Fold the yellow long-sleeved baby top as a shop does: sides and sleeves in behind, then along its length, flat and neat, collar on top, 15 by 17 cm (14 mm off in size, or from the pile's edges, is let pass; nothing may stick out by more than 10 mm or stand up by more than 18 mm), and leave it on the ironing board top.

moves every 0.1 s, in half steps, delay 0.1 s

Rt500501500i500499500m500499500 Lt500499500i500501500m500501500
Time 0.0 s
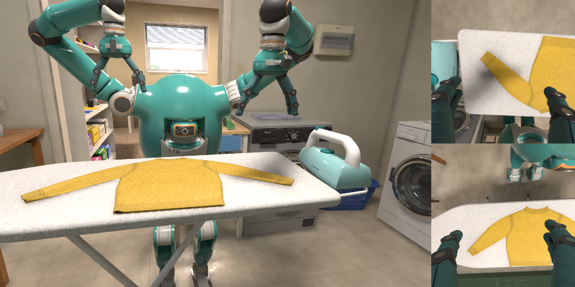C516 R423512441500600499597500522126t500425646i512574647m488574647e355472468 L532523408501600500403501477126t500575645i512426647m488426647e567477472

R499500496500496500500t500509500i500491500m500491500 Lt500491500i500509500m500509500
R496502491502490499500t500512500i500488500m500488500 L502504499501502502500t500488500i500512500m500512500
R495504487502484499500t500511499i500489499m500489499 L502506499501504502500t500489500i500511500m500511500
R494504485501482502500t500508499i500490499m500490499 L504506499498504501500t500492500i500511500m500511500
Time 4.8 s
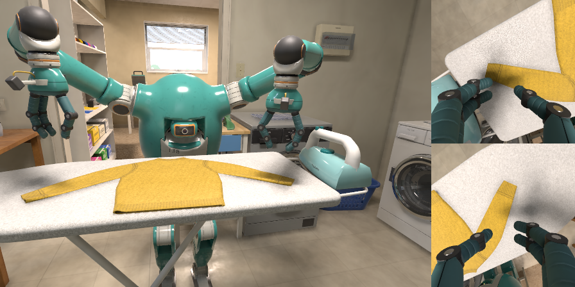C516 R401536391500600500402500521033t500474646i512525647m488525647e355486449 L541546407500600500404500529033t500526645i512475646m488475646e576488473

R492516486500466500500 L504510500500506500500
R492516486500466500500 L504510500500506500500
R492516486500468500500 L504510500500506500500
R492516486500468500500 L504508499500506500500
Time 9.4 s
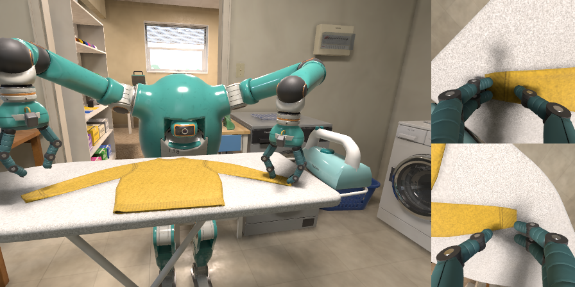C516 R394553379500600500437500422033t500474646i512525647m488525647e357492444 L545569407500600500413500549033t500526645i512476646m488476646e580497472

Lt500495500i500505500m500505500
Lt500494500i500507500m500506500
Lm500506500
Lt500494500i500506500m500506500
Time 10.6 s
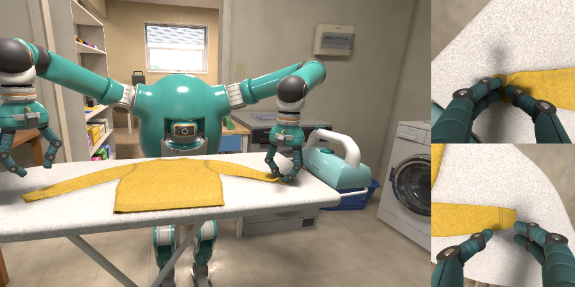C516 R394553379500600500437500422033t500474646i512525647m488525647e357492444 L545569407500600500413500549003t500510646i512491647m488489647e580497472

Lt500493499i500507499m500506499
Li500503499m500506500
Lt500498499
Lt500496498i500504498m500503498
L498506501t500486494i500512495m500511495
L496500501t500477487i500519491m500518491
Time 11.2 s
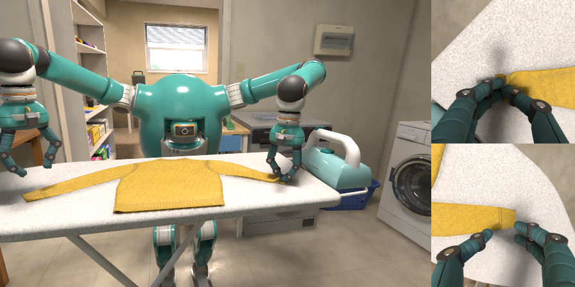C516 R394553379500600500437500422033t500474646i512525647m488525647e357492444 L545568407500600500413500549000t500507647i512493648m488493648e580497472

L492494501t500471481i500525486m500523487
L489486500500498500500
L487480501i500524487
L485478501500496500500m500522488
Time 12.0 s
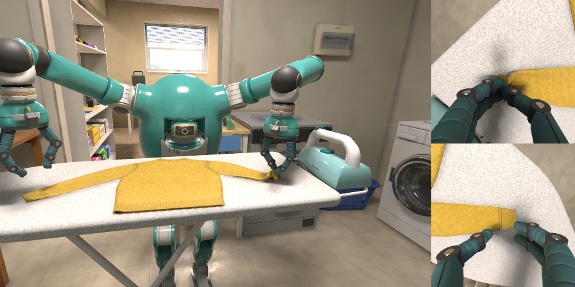C516 R394553379500600500437500422033t500474646i512525647m488525647e357492444 L541563407500600500412500547000t500504646i512494647m488494647e578495471

L476472499500490500500
L473470497500488500500
L472470500500488500500
L470468499500484500500
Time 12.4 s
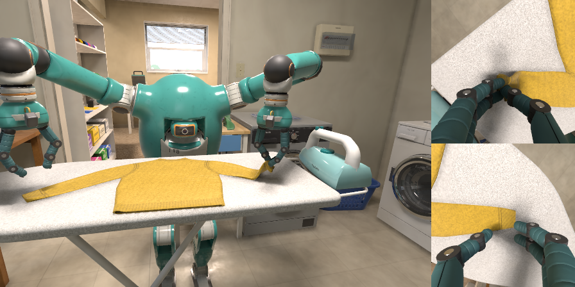C516 R394553379500600500437500422033t500474646i512525647m488525647e357492444 L536557406500600500409500541000t500504646i512494647m488494647e576492469

L467468498500480500500
L465470498500480500500e475476490
L465472498500480500500
L466476496500478500500
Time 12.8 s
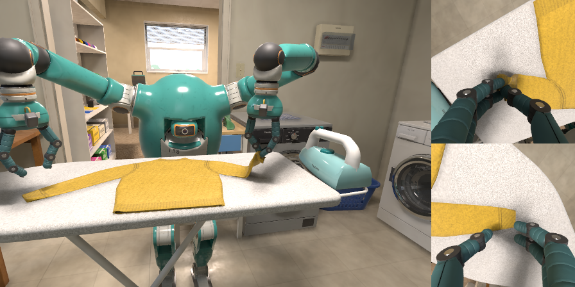C516 R394553379500600500437500422033t500474646i512525647m488525647e357492444 L529550406500600500404500529000t500504645i512494647m488494647e571488467

L466480496501478502500t500473483
L464484497501480502500
L464486497500480500500
L464488497502480499500
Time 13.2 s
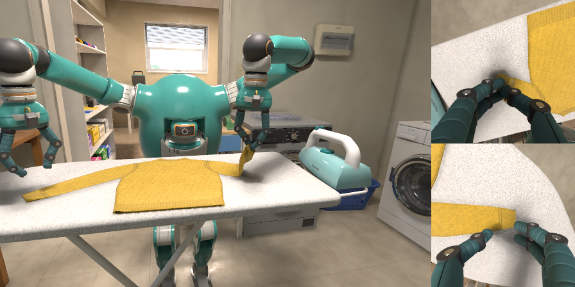C516 R394553379500600500437500422033t500474646i512525647m488525647e357492444 L522545405500600500401500513000t500504645i512494647m488494647e566485465

L466488496502480499500
L466490496500480500500
L469492497498482501500
L471496496500482500500
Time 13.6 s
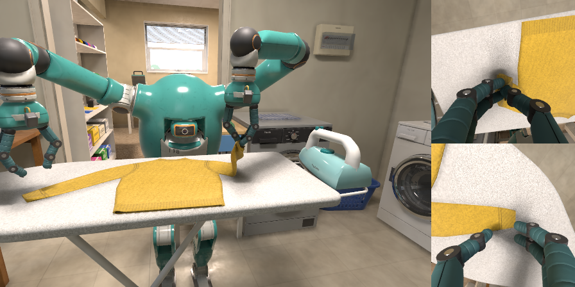C516 R394553379500600500437500422033t500474646i512525647m488525647e357492444 L513542404500600500400500496000t500504645i512494647m488494647e561483462

L471496496500484500500
L475498497500486500500
L480498497500488500500
L489500498500492500500
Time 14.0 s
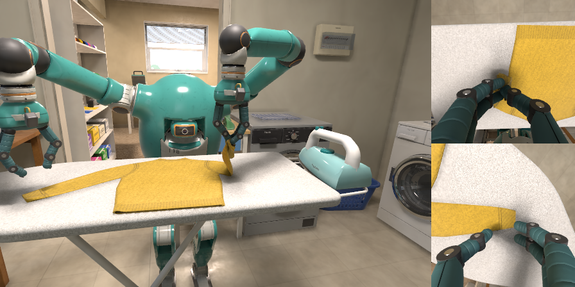C516 R394553378500600500437500422033t500474646i512525647m488525647e357492444 L507541403500600500401500484000t500504645i512494647m488495647e557482460

hold
L500500500
hold
hold
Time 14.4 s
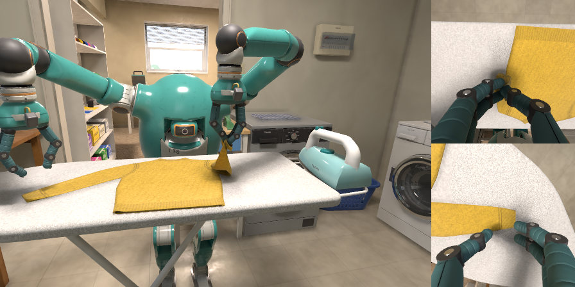C516 R394553379500600500437500422033t500474646i512525647m488525647e357492444 L506541403500600500402500481000t500504645i512494647m488495647e555481459

hold
hold
hold
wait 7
L491500499500496500500
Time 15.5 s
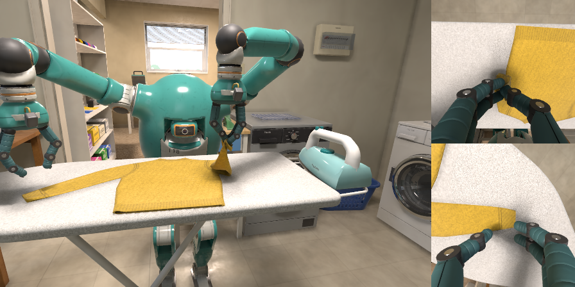C516 R394553379500600500437500422033t500474646i512525647m488525647e357492444 L506541403500600500402500481000t500504645i512494647m488495647e555481459

L483502496500490500500e483492496
L476502494500486500500
L474502493500484500500
L472506494500484500500
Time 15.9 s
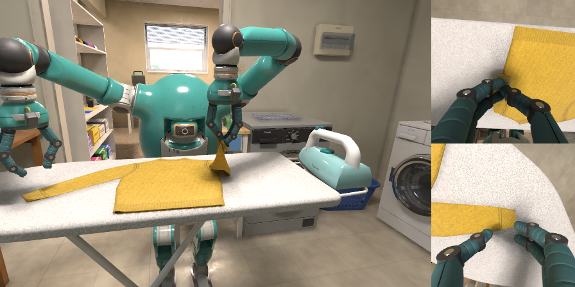C516 R394553379500600500437500422033t500474646i512525647m488525647e357492444 L503541403500600500403500475000t500504645i512494647m488495647e553480458

L472508494501484502500
L467508493501482502500
L467510493500482500500
L465512492500482500500
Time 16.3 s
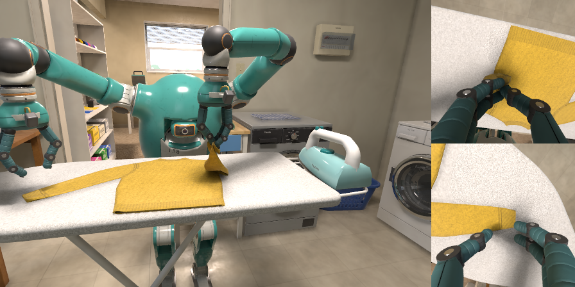C516 R394553379500600500437500422033t500474646i512525647m488525647e357492444 L497542401500600500406500465000t500503645i512494647m488495647e548481456

L465512492500480500500
L465514492500478500500
L464516490500478500500
L464520490500480500500
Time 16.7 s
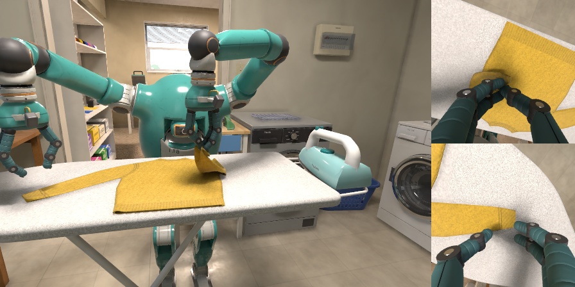C516 R394553379500600500437500422033t500474646i512525647m488525647e357492444 L489545399500600500414500450000t500503645i512494647m488495647e541481453

L464524490500480500500
L464528490500480500500
L464528490500480500500
L469528491500482500500e466508490
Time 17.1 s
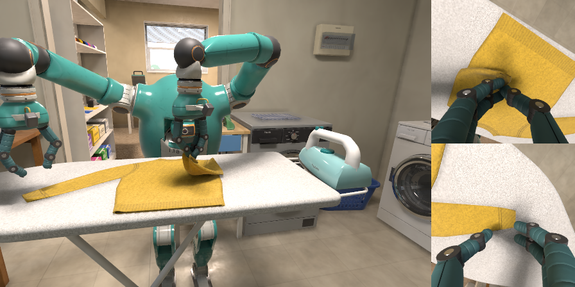C516 R394553379500600500437500422033t500474646i512525647m488525647e357492444 L481550397500600500422500437000t500503645i512494647m488495646e534484450

L471528492500486500500
L474526493498488501500
L478526493498490501500
L481524495501490502500
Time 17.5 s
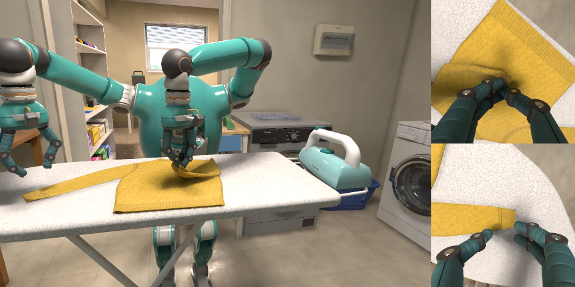C516 R394553379500600500437500422033t500474646i512525647m488525647e357492444 L475556395500600500430500429000t500503645i512494647m488496646e527486447

L481522496501492502500
L483522496500494500500
L485522495500494500500
L488520496500494500500
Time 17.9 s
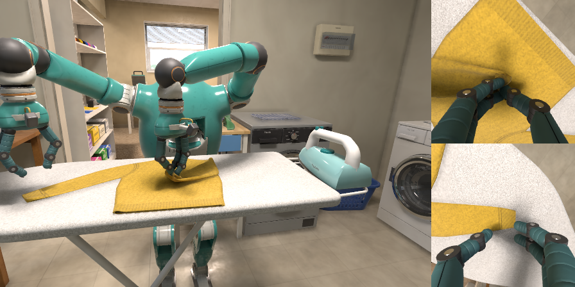C516 R394553379500600500437500422033t500474646i512525647m488525647e357492444 L471561394500600500434500425000t500503645i512494648m488496646e524489446

L490518497
L492516497500496500500
L493514498
L496508500
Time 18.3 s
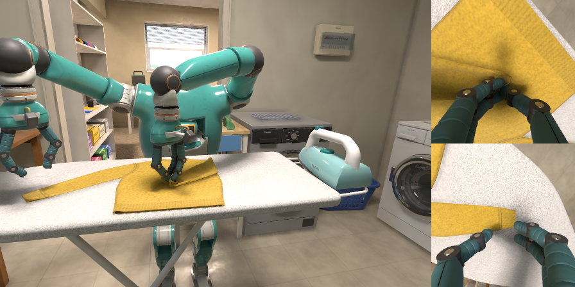C516 R394553379500600500437500422033t500474646i512525647m488525647e357492444 L469565393500600500437500422000t500503645i512494648m488496646e521491444

hold
hold
L499500498t500475483m500520489
L497500497t500485490i500514492m500511493
L496500495t500506498i500495498m500493499
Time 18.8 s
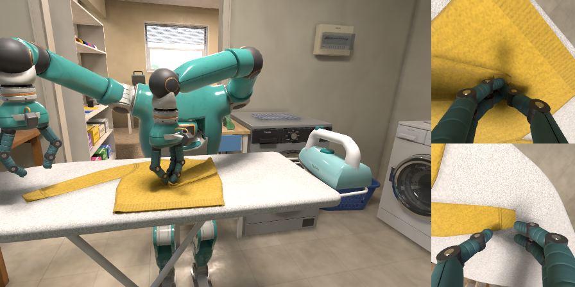C516 R394553379500600500437500422033t500474646i512525647m488525647e357492444 L468566393500600500437500422000t500503645i512494647m488496646e521492444

L495500493t500521500i500482499m500481500
L493500494t500524501i500480500m500479501
L493500494m500484501
L495498493t500507500i500493500m500493500
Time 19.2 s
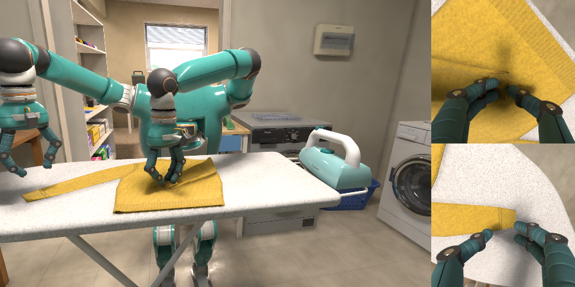C516 R394553379500600500437500422033t500474646i512525647m488525647e357492444 L467566392500600500437500422013t500515645i512485646m488485646e519493444

L496500495t500501500i500498500m500498500
L496500495
L496500495
hold
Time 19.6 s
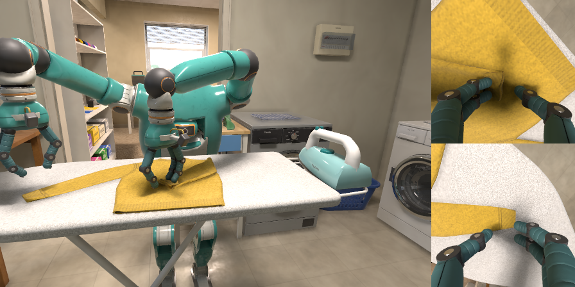C516 R394553379500600500437500422033t500474646i512525647m488525647e357492444 L466566391500600500437500422035t500527645i512475646m488475646e518494443

hold
hold
L500496500
L501492502
L501488502
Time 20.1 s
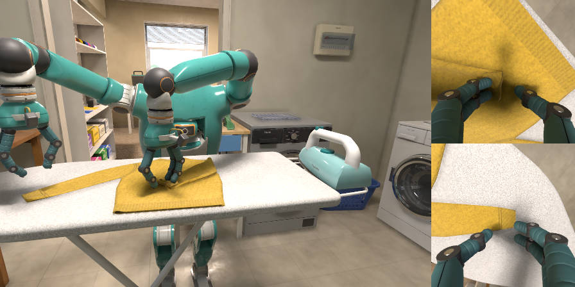C516 R394553379500600500437500422033t500474646i512525647m488525647e357492444 L466566390500600500437500422035t500526645i512475646m488475646e517494443

L503488501
L503486501
L501486504
L501488504
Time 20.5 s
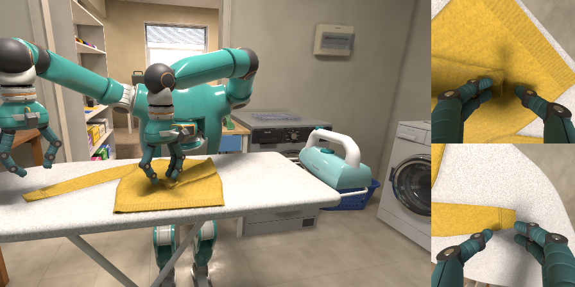C516 R394553379500600500437500422033t500474646i512525647m488525647e357492444 L466563391500600500437500422035t500526645i512475646m488475646e518493444

L503492501
L502494499
hold
hold
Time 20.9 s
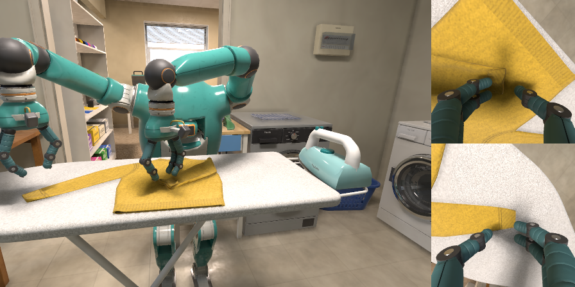C516 R394553379500600500437500422033t500474646i512525647m488525647e357492444 L466561391500600500437500422035t500526645i512475646m488475646e518492444

hold
R503498501 L504496500500502500500t500508500i500492500m500492500
R504498500 L509490501500506500500
R507496502 L513486501499506503500
R508496503 L515484501499506503500
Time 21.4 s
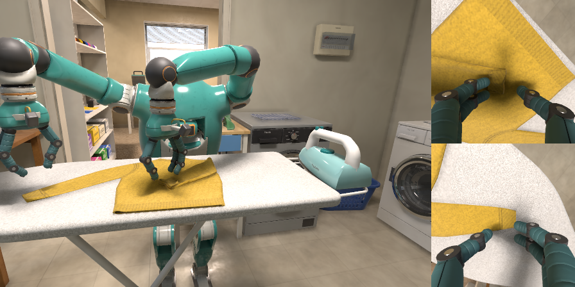C516 R395553379500600500437500422033t500474646i512525647m488525647e357492444 L467560391500600500436500423045t500532645i512469647m488469646e519491444

R510494503 L517482500499508503500
R512494504 L518482502500508504500
R514496503 L520482501500508504500
R517496504 L522482500500510504500
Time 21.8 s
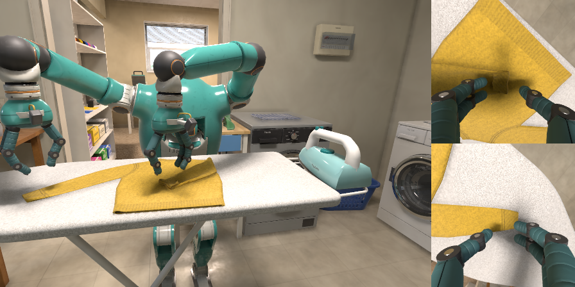C516 R397552379500600500437500422033t500474646i512525647m488525647e358491443 L471557391497600499432498427050t500534645i512467646m488467646e524489446

R521496505 L524482501499510503500
R524496506 L524484501498510505500
R524498506 L526484501498510505500
R524498506 L528488500498510505500
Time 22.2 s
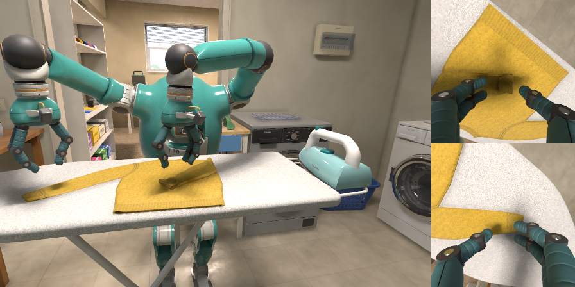C516 R401551380500600500437500422033t500474646i512525647m488525647e359490443 L476553392494600499427495432050t500534645i512467646m488467646e530487447

R528498506 L528490500498512505500e531494509
R531498507 L530494501498512505500e531494509
R533500509 L532498500498512505500
R536500510e513500491 L532500500498512507500
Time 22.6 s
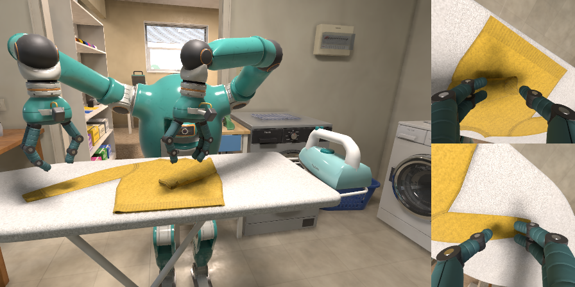C516 R406551382500600500437500422033t500474646i512525647m488525647e362489442 L481551392491600498422491438050t500534645i512467646m488467646e537486449

R540502510 L534500500497512508500
R542502509 L534500500497512508500
R547502512500502500500 L537500501497512508500
R550502513 L537500501497512508500
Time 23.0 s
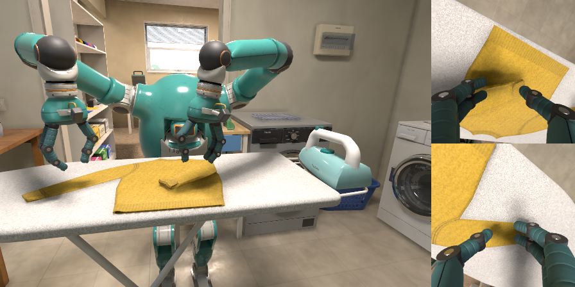C516 R415551384500600500437500422033t500474646i512525647m488525647e365488440 L489551392484599496417485446050t500534645i512467646m488467646e546487451

R552504512 L537500501496510506500
R554504513 L536500499494510507500
R550504513e529498487 L532500500497510508500
R547504510500502500500e517522478 L528500500498510507500
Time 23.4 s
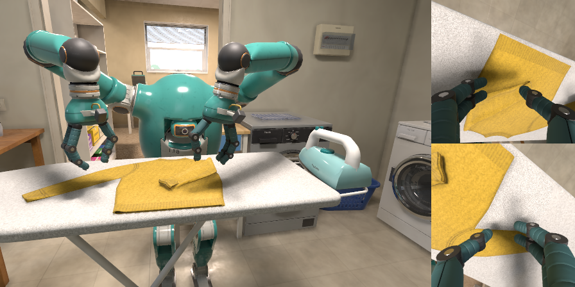C516 R425551386500600500436500423033t500474646i512525647m488525647e372486438 L495550392480598495414480453050t500534645i512467646m488467646e555489454

R540506508e505552468 L523500500498508505500
R526504507e496568467 L523500500495506504500
Re494552479 L522500500497506503500
R503498501 L521500498498506505500
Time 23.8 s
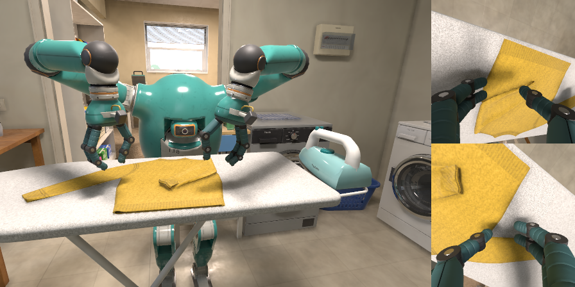C516 R435553389500600500436500423033t500474646i512525647m488525647e374495432 L502551392474596494412474460050t500534645i512467646m488467646e560491457

L516500498498504505500
hold
hold
L498500501
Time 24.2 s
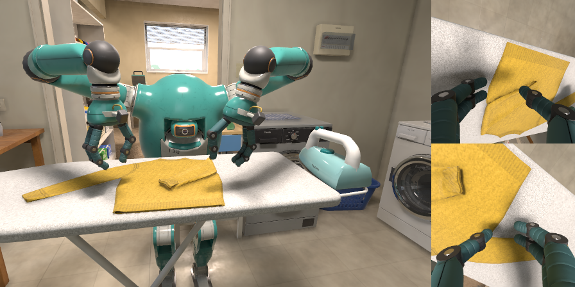C516 R436552389500600500436500423033t500474646i512525647m488525647e373498431 L505551392471596493412471463050t500534645i512467646m488467646e563492458

hold
hold
R499498498
R495496498498502501500
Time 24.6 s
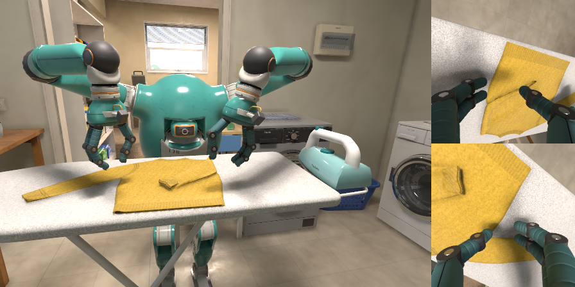C516 R436552389500600500436500423033t500474646i512525647m488525647e373498431 L505551392471596493412471463050t500534645i512467646m488467646e563492458

R493494498498504501500
R490490497498504501500
R488486496498506501500e493486509
R483484496496506500500e488482513
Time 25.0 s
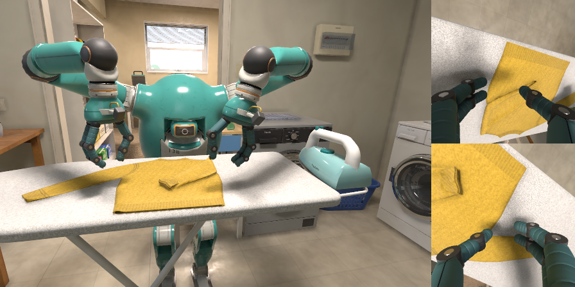C516 R434551388500600499434499425033t500474646i512525647m488525647e373497432 L505551392471596493412471463050t500534645i512467646m488467646e563492458

R481482496496508500500e488482513
R480480497496510500500e488484513
R477476496495510498500e483482517
R473474496495512498500e482480520
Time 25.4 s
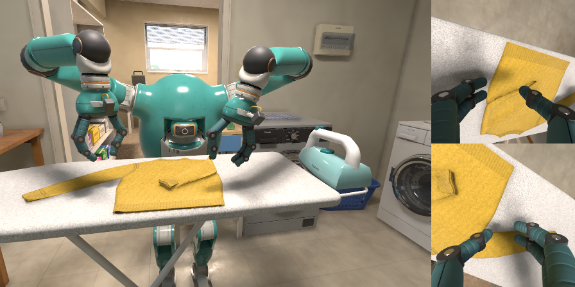C516 R430547388500600495429497430033t500474646i512525647m488525647e370493435 L505551392471596493412471463050t500534645i512467646m488467646e563492458

R468472495495514498500e481478522
R467470498497514497500e478478526
R465470498496516495500e476480526
R463470499495518493500e473482530
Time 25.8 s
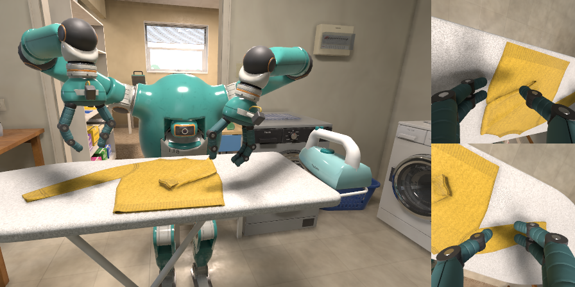C516 R423540387502600492422497437033t500474646i512525647m488525647e366489439 L505550392471596493412471463050t500534645i512467646m488467646e563492458

R461470498495518491500e472484532
R460470501495518491500e470486533
R458470503496520489500e466490534
R459472505497520486500e466494534
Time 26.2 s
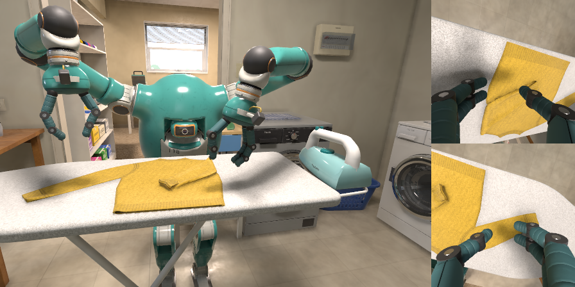C516 R415534386507599487414500449033t500474646i512525647m488525647e359486446 L505550392471596493412471463050t500534645i512467646m488467646e563492458

R459476505499520485500e466498534
R462478506500520483500e464502535
R464482507498520479500e462508534
R467486509500520478500e463514531
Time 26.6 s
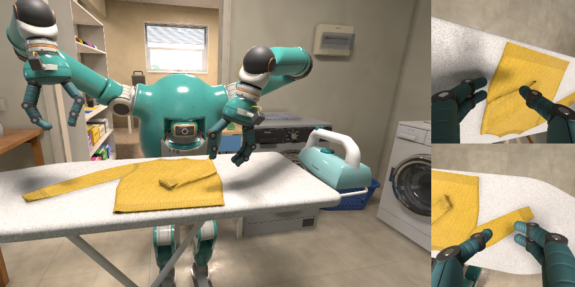C516 R406528387517597484408510462033t500474646i512525647m488525647e352485454 L505550392471596493412471463050t500534645i512467646m488467646e563492458

R471490509503520475500e464518529
R478492509505518474500e465524526
R484496508504516473500e467530519
R490500508506516472500e468534517
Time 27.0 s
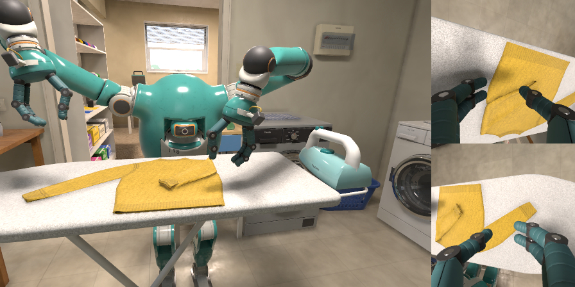C516 R401526389533593483407528476033t500474646i512525647m488525647e343489460 L505551392471596493412471463050t500534645i512467646m488467646e563492458

R498502507507514469500e472536511
R507504506509510469500
R517506506511508468500
R524506506512504470500
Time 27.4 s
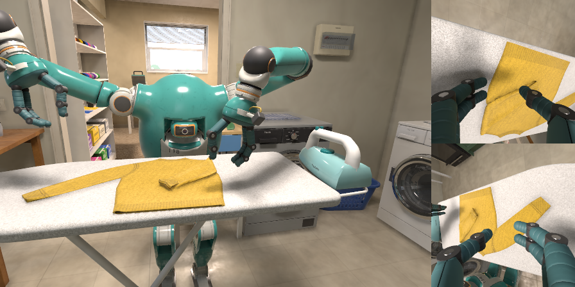C516 R401526391552584484415550487033t500474646i512525647m488525647e337498463 L505551392471596493412471463050t500534645i512467646m488467646e563492458

R529508504511500472500e487542490
R529516497505494479500e490550480
R530526488493486488500
R521542477480474503500e502544467
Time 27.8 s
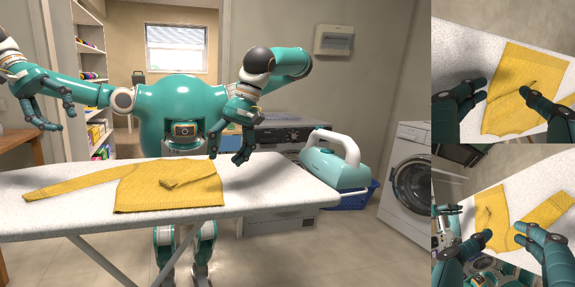C516 R406528391564576488424564490033t500474646i512525647m488525647e334506461 L505551392471596493412471463050t500534645i512467646m488467646e563492458

R509552469466468517500e508538465
R505554464459462527500e512528465
R508552460458460531500e517526461
R515544460460458530500e521518460
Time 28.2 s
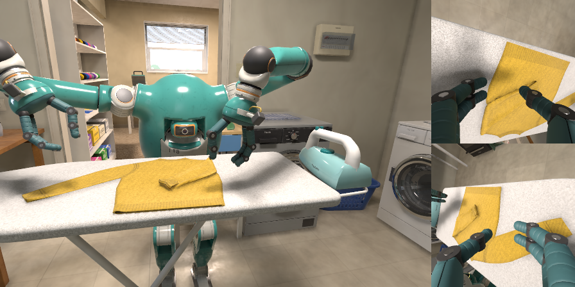C516 R409540384558580486424547455033t500474646i512525647m488525647e336515453 L505551392471596493412471463050t500534645i512467646m488467646e563492458

R524538463466458528500e525516458
R538534470474464523500e532510455
R556530483491472514500e536508450
R571524496506480504500e542506447
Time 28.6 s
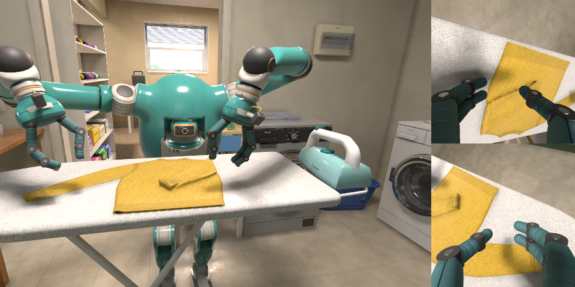C516 R415548377547586483435521427033t500474646i512525647m488525647e341519444 L505551392471596493412471463050t500534645i512467646m488467646e563492458

R584522506517488500500e546502448
R587520514523492498500e553496448
R584510519522494500500e556490451
R581508522520494503500e559482454
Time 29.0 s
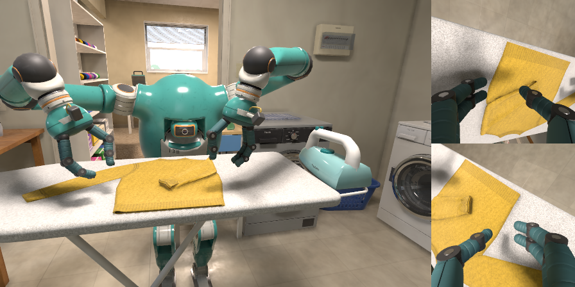C516 R431552378548588496441528424033t500474646i512525647m488525647e352519432 L505551392471596494412471463050t500534645i512467646m488467646e563492458

R576508524519494505500e559478458
R569502523516494509500e557472465 Le498496501
R560502522513494512500e555470470
R555496520511496511500e555464477 Le499492503
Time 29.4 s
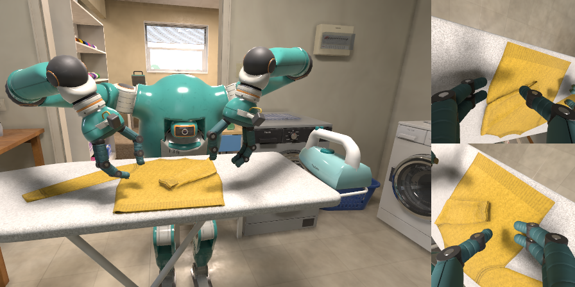C516 R449554384543590512444537426033t500474646i512525647m488525647e364515423 L505550392471596493412471463050t500534645i512467646m488467646e563492458

R547500521509498513500e551466482
R541496518508500514500e550466485
R536494516505500513500e547466488
R531492514502500512500e542466492
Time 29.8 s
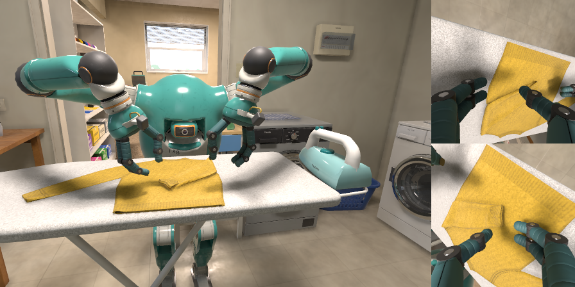C516 R459553388534592519441536428033t500474646i512525647m488525647e376507419 L505550392471596493412471463050t500534645i512467646m488467646e563492458

R524496512502500512500e537468496
R521494509502500512500e537472496
R518494508501502513500e534470500
R516494507500502511500e527474503
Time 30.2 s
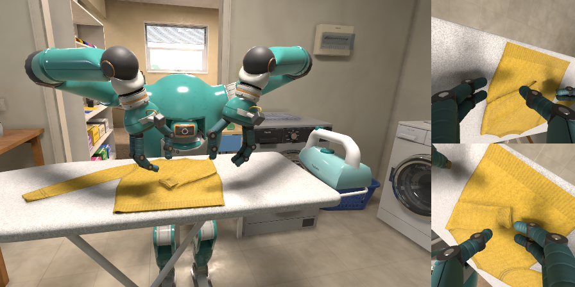C516 R464552391525595520438532429033t500474646i512525647m488525647e385500418 L505550392471596493412471463050t500534645i512467646m488467646e563491458

R510494505499502509500e520480503
R508494503498502507500e516484502
R508494503498500505500
R505498502500500504500e513488501
